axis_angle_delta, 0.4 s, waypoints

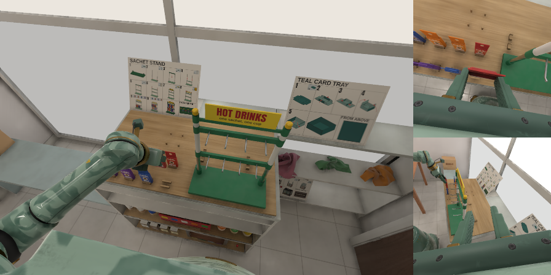R 460 -383 585, 38 84 -40, 90 -22 39, 31. L 404 261 242, 50 0 -86, -1 -100 0, 47. Base. Head 12 50. Camera 89 16 774, 63 13 -77, 21 -98 0

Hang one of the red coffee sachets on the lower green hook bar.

right position: -0.1 0.0 0.0
left position: -0.6 -14.0 -6.2; rotation: 0.19 0.22 0.96 0.6; gripper: 4.1
base: 0.0 0.0 0.0
